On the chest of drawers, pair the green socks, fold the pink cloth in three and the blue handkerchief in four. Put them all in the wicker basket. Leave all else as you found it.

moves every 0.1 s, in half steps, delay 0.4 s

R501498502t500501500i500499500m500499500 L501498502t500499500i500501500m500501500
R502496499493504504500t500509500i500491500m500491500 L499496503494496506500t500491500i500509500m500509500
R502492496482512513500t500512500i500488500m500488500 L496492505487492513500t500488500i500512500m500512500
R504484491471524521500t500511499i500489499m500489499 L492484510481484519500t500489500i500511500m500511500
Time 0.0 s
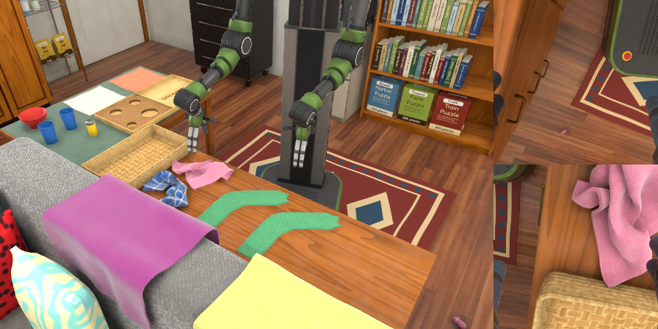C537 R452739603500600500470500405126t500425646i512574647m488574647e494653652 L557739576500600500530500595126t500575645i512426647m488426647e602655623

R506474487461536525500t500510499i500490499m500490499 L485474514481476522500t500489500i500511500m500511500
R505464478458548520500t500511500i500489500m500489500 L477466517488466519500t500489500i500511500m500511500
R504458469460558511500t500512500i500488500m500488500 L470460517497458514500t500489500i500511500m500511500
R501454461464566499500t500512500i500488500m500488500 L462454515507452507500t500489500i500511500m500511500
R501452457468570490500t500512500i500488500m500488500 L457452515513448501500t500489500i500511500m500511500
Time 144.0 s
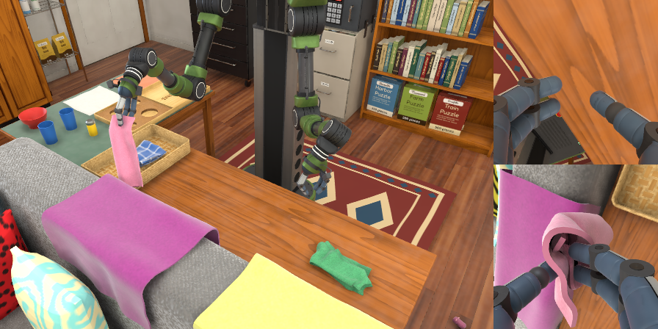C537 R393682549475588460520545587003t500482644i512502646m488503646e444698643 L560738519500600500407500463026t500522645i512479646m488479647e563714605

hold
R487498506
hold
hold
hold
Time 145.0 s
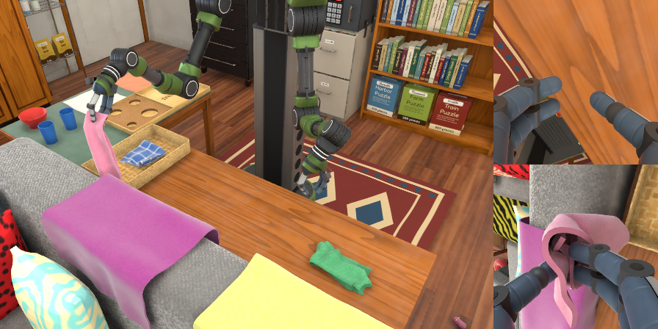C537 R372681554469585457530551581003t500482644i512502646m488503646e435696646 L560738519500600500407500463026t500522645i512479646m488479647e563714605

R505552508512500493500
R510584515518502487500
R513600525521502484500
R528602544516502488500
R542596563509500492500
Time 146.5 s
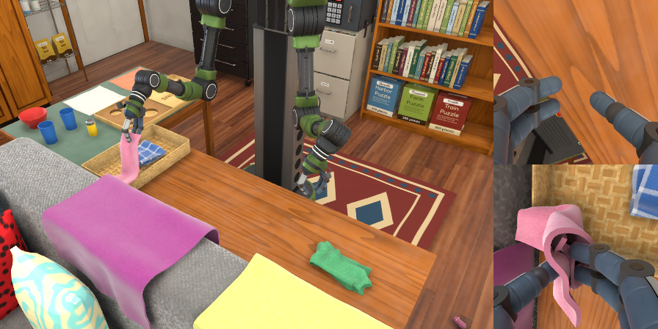C537 R391721580481595474536531588003t500482644i512503646m488503646e453712670 L560738519500600500407500463026t500522645i512479646m488479647e564714605

R558590580519500488500
R558588580517500489500t500507498
R554584577515500490500
R549576571512500490500
R540562560511500491500
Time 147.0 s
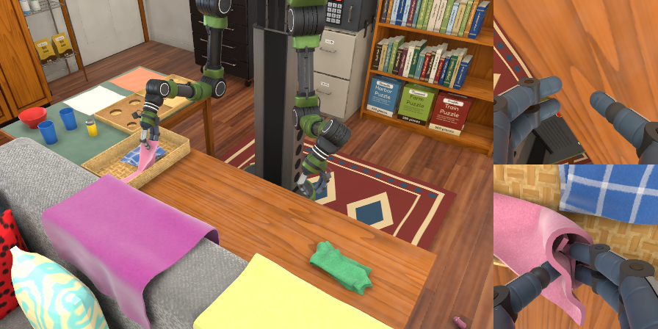C537 R404742598493599490539512591003t500483644i512503646m488503646e465716685 L560738519500600500407500463026t500522645i512479646m488479647e563714605

R532548546508500495500
R520528528505500497500
hold
R503504505
hold
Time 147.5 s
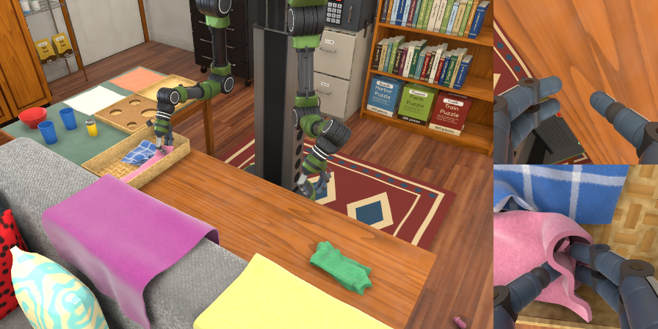C537 R414757612499600499539502592003t500483644i512503646m488503646e474717697 L560738519500600500407500463026t500522645i512479646m488479647e563714605

hold
hold
hold
hold
R501502502
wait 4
Rt500504499i500499498m500498498
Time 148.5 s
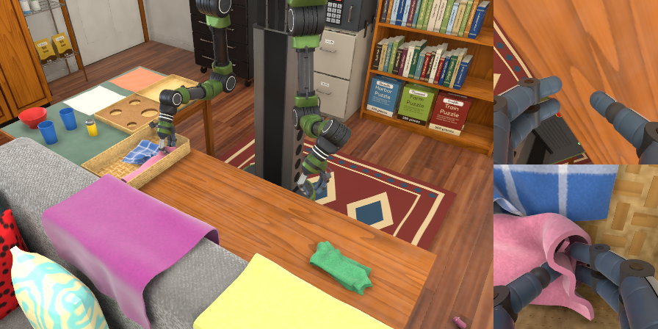C537 R415759614500600500539500592003t500483644i512503646m488503646e474716698 L560738519500600500407500463026t500522645i512479646m488479647e563714605

Rt500499501i500510500m500509500
Rt500495502i500516500m500516500
Rt500494502i500516501m500516501
Rt500494501m500511500
Ri500504500m500505500
hold
R499494503
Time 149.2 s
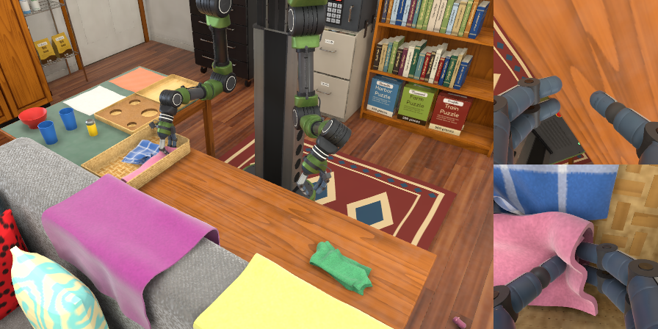C537 R416760614500600500539500592016t500481645i512514646m488514646e475716698 L560738519500600500407500463026t500522645i512479646m488479647e563714605

R499474503
R493450504
R476442511t500501500
R455450519500498500500
R438480525
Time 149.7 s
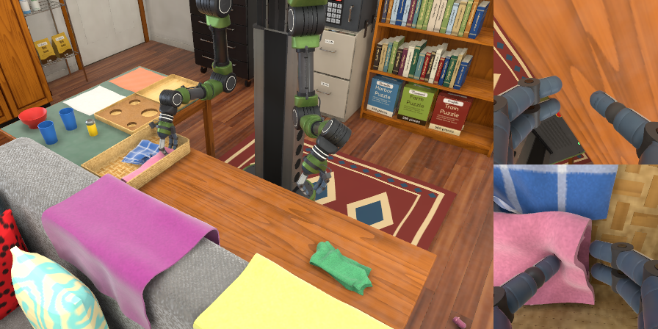C537 R416759614500600500539500592027t500477645i512521646m488521647e475716698 L560738519500600500407500463026t500522645i512479646m488479647e563714605

R430510521
R439540505
R448554485500498500500
R455546462
R452528443
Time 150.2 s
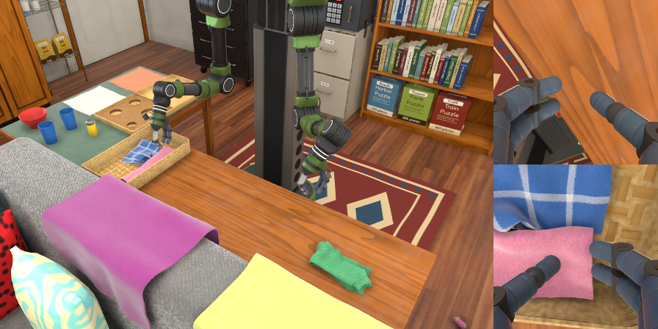C537 R406751617500600500538500592026t500477645i512521646m488521647e471717694 L560738519500600500407500463026t500522645i512479646m488479647e563714605

R450512432
R447502427
R450490428
R456474433
R471450450498496501500
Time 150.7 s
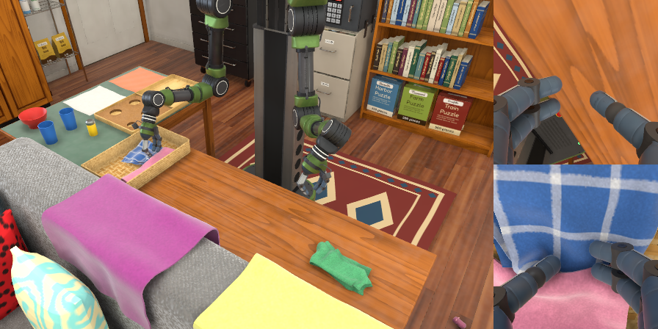C537 R397759611500600500537500593026t500478645i512521646m488521647e465716688 L560738519500600500407500463026t500522645i512479646m488479647e563714605

R491430470500490500500
R512418493500482500500
R528416506500474500500
R533426515500472500500
R531438516500474500500
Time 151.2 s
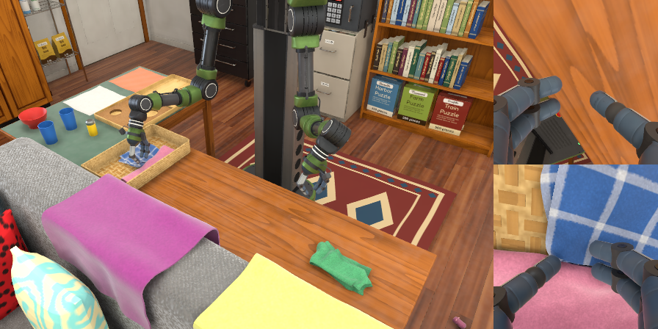C537 R388755597500600500536500593026t500478645i512521646m488521647e454713675 L559738519500600500407500463026t500522645i512479646m488479647e563714605

R521460510500482500500
R511478507
hold
hold
hold
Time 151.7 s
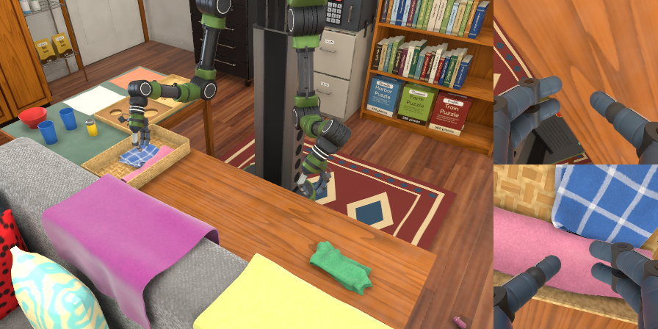C537 R393739598499600500520500598026t500478645i512521646m488521647e452713674 L560738519500600500407500463026t500522645i512479646m488479647e563714605

R520500483500492500500t500496500i500505500m500504500
R545502462500484500500t500490500i500510500m500510500
R573504440500474500500m500509500
R592506428500466500500i500506500
R602506419499462498500
R608506413499460498500
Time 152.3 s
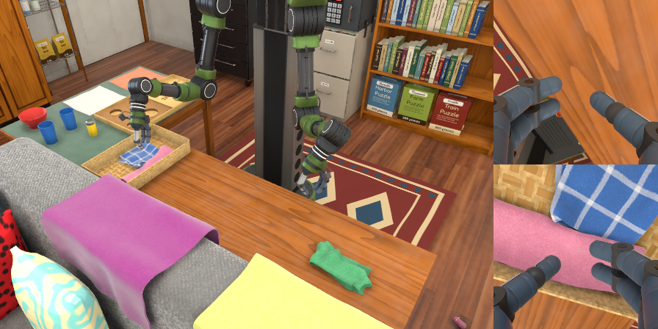C537 R394738598500600500517500599028t500477645i512522646m488522647e453713674 L560738519500600500407500463026t500522645i512479646m488479647e563714605

R610504412499460498500
R610504412499458498500
R610506412499458498500
R610506412499458498500
R610506412497460499500
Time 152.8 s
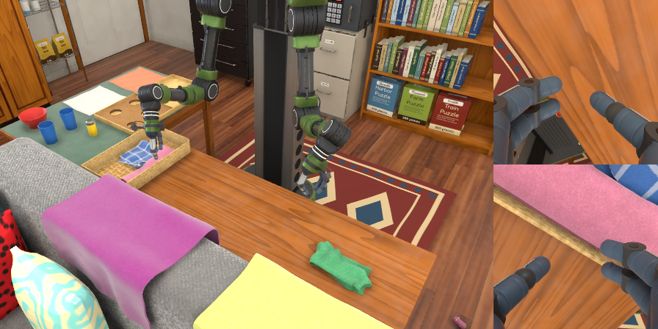C537 R412739582500600500493500600046t500468645i512531647m488531647e455712668 L560738519500600500407500463026t500522645i512479646m488479647e563714605

R610504412497460499500
R610504412497460499500
R610504412499458498500
R608506413499458498500
R608504413499458498500
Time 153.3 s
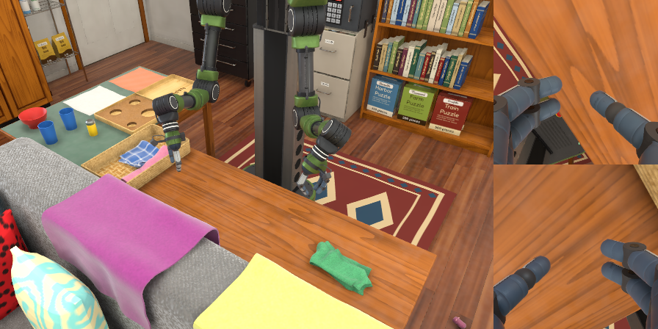C537 R435741563500600501463499593046t500468645i512531647m488531647e458709657 L560738519500600500407500463026t500522645i512479646m488479647e563714605

R604504418499460498500
R597502422497464499500
R583502436497470499500
R565502449497476499500
R540500470499484498500
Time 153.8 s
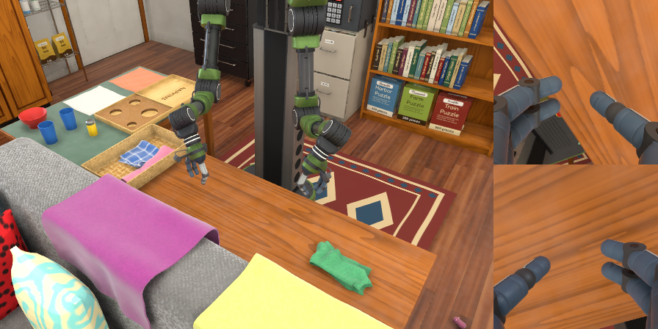C537 R458742544500600501437499578046t500468645i512531647m488531647e462701641 L560739519500600500407500463026t500522645i512479646m488479647e563714605

hold
R506498498
hold
hold
B500502500
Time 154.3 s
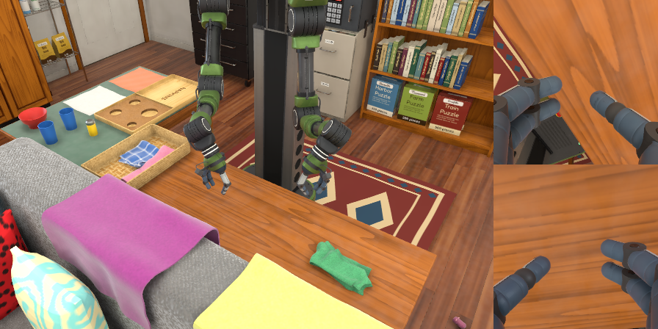C537 R475743530500600500422500562046t500468645i512531647m488531647e467689627 L560739519500600500407500463026t500522645i512479646m488479647e563714605

B500507500
B500515500
B500523500
B500531500
B500539500
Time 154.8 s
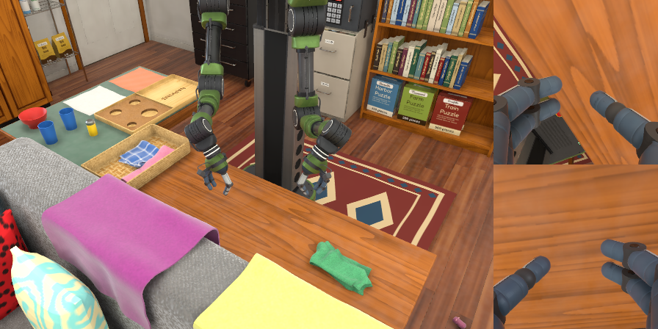C537 R476743529501600500421501562046t500468645i512531647m488531647e467689627 L560738519500600500407500463026t500522645i512479646m488479647e564714605

B500545501
B500550501
B500555501
B500560500
B499562500
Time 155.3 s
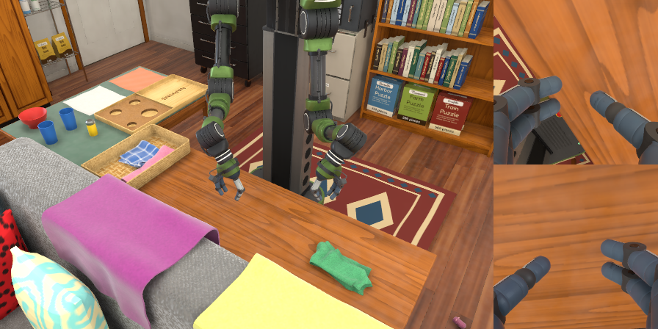C537 R491743518501600500421501562046t500468645i512531647m488531647e482689616 L575738508500600500407500463026t500522645i512479646m488479647e579714594

B499564501
B500566501
B500566501
B500564500
B500562500
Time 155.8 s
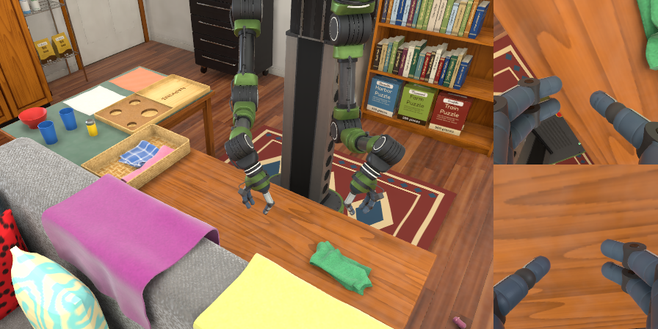C537 R514743502501600500421500562046t500468645i512531647m488531647e502689601 L598739491500600500407500463026t500522645i512479646m488479647e599714580

B500560501
B499556501
B500551501
B500545500
B500538500
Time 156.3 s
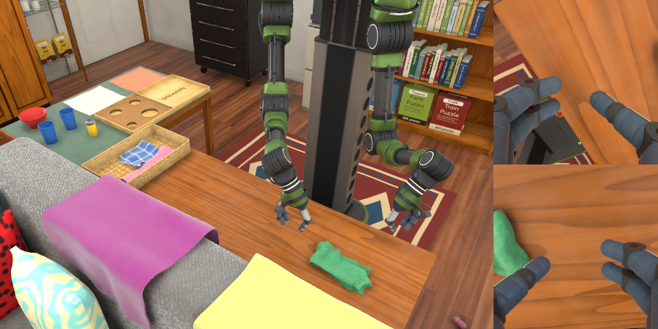C537 R542743481501600500421500561046t500468645i512531647m488531647e530690581 L626739471500600500407500463026t500522645i512479646m488479647e627714560

B500531500
B500524500
B500516500
B500507500
hold
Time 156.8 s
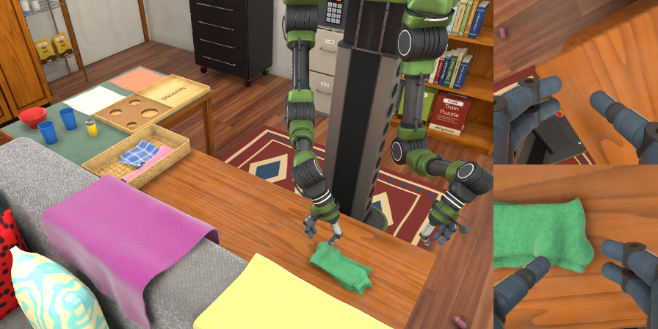C537 R564743466500600500421500561046t500468645i512531647m488531647e554690564 L648739456500600500407500463026t500522645i512479646m488479647e651714543

hold
R495518508
R495540508
R492560510
R489568512
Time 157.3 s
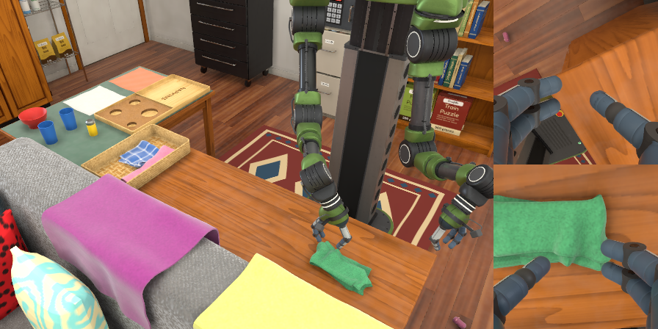C537 R567743464501600500421500561046t500468645i512531647m488531647e557690561 L651738454500600500407500463026t500522645i512479646m488479647e654714541

R487568513
R490566511
R494554509
R498542504
R499524503
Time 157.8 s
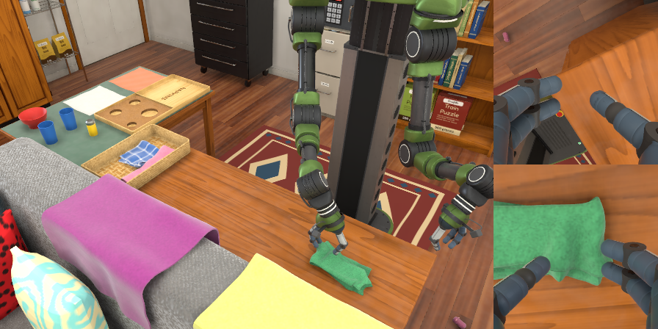C537 R565755466501600500421500561046t500468645i512531647m488531647e556691563 L651739454500600500407500463026t500522645i512479646m488479647e654714540

hold
hold
hold
hold
Rt500503501i500496500m500496500
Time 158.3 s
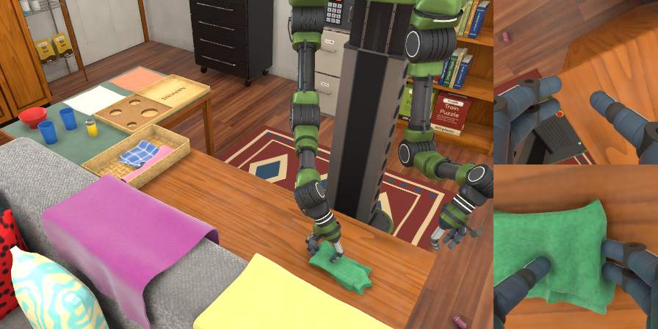C537 R564763466501600500421501561045t500469645i512531647m488531647e556690562 L651738454500600500407500463026t500522645i512479646m488479647e654714540

Rt500504501i500495500m500495500
Rt500504500i500495500m500495500
Rt500505500i500495500m500495500
Rt500505500i500495500m500495500
Rt500505500i500495500m500495500
Rt500505500i500495500m500495500
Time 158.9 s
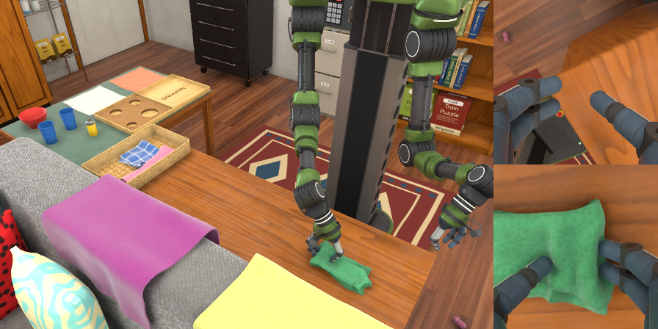C537 R565762466501600499421501561039t500471646i512527647m488527647e556690562 L651738454500600500407500463026t500522645i512479646m488479647e654714540

Rt500505500i500495500m500495500
Rt500505500i500495500m500495500
Rt500505500i500495500m500495500
Rt500499500i500495500m500495500
Rt500499500i500495500m500494500
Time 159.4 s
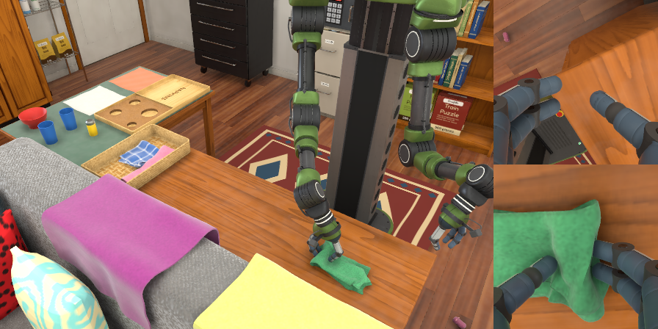C537 R564762466501600499421501561029t500475645i512521647m488521647e556690562 L651738454500600500407500463026t500522645i512479646m488479647e654714540

Ri500495500m500494500
Ri500494500m500494500
Ri500494499m500493499
Ri500494499m500493499
Ri500494499m500493499
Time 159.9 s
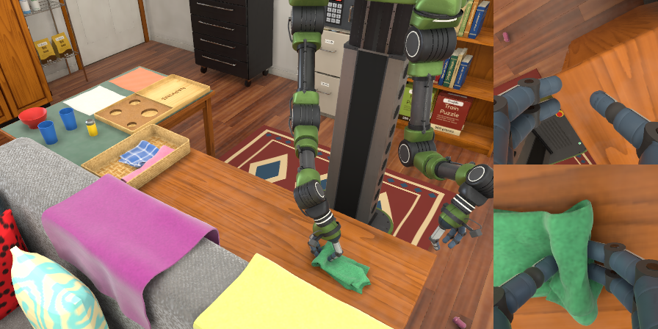C537 R564762466501600499421501561021t500476645i512514647m488514647e556690562 L651738454500600500407500463026t500522645i512479646m488479647e654714540

Rm500493499
Ri500495500m500493499
Ri500494500m500493499
Rm500492499
Ri500497499m500496499
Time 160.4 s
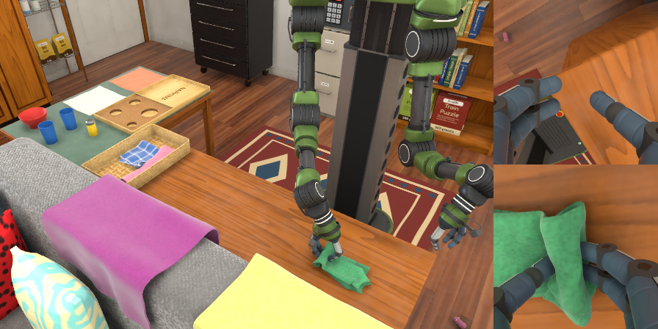C537 R564762466501600500421501561016t500475645i512508647m488509648e556690562 L651738454500600500407500463026t500522645i512479646m488479647e654714540

Rt500506499i500495497m500493497
Rt500511497i500491496m500491495
Rt500513496i500490495m500489494
hold
Rm500491496
hold
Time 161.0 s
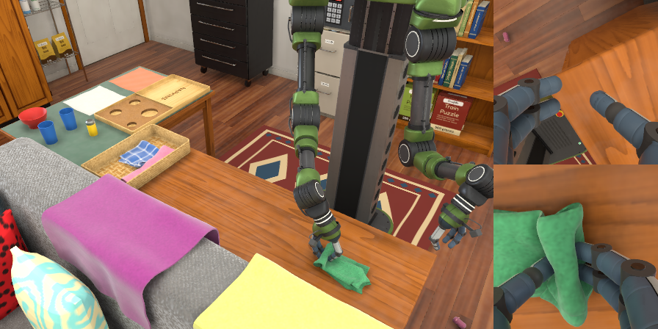C537 R564762466501600500421501561012t500475645i512505647m488505648e556690562 L651738454500600500407500463026t500522645i512479646m488479647e654714540

hold
R499476503501508502500
R501444502501518502500
R502406499501528502500
R502382499501534502500
R503364498501536502500
R503360498501538502500
R502356496500540500500
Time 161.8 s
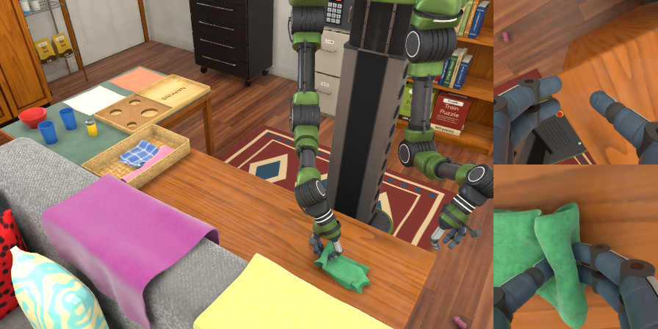C537 R564759466501600500423501564009t500477645i512503646m488504647e556691563 L651739454500600500407500463026t500522645i512479646m488479647e654714540

R500356496500540500500
R496356498500542500500
R488360503501542502500
R462374515499542503500
R433392528499540503500
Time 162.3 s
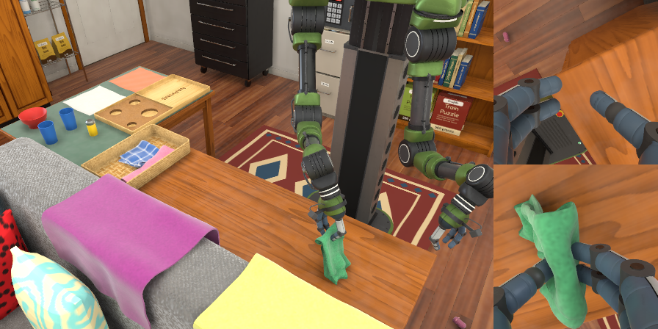C537 R565733465500600500443500582009t500477645i512503646m488504647e558692564 L651738454500600500407500463026t500522645i512479646m488479647e654714540

R404426542499534503500
R384456552499528503500
R373480557499524503500
R369490559499520503500
R369492559499520503500
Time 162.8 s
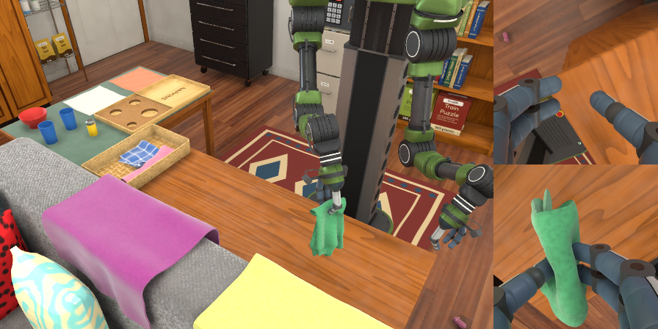C537 R558703467499600500472500596009t500477645i512503646m488504647e556688560 L651739454500600500407500463026t500522645i512479646m488479647e654714540

R371494558499520503500
R371494558498520504500
R369496559498518504500
R369496559498518504500
R369494559499520503500
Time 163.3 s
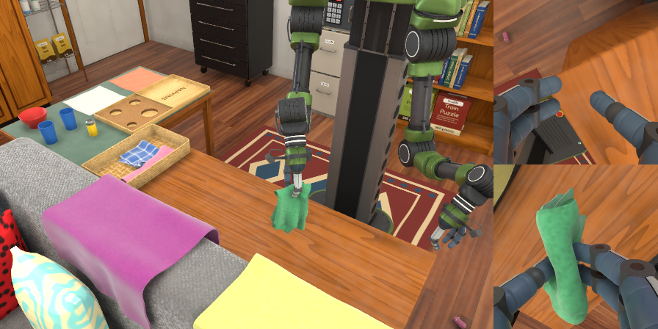C537 R531699478497600499489501599009t500477645i512503646m488504647e545693566 L651738454500600500407500463026t500522645i512479646m488479647e654714540

R369494559499520503500
R369494559499520503500
R369494559498520504500
R369494559498520504500
R369494559497520502500
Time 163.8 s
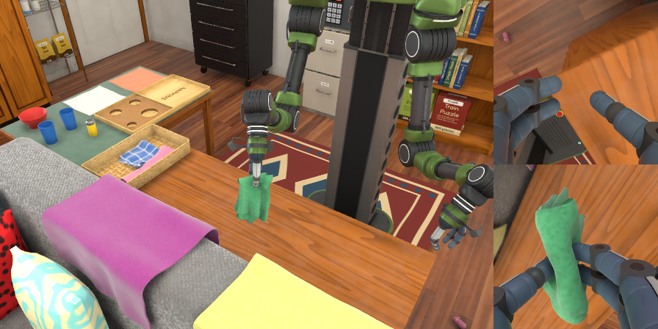C537 R504698490495600498503502600009t500477645i512503646m488503647e534694572 L651738454500600500407500463026t500522645i512479646m488479647e654714540

R369494559497520502500
R370494561497518502500
R370496561498520504500
R369496559498520504500
R371494558498520504500
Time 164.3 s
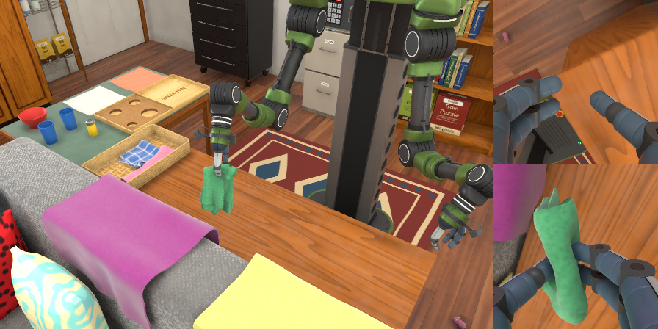C537 R479697501494600498516503599009t500478645i512503646m488503647e525693577 L651738454500600500407500463026t500522645i512479646m488479647e654714540

R371494558497520502500
R371494558495520503500
R369494559495520503500
R370494561496518505500
R372494560498518504500
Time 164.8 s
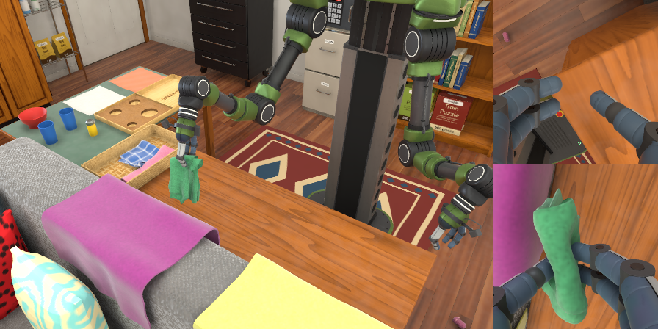C537 R451697513492600497529506595008t500478645i512503646m488503647e513689582 L651738454500600500407500463026t500522645i512479646m488479647e654714540

R372494560498518504500
R371492558497520502500
R371494558495520503500
R377494556495520503500
R385494554495518503500
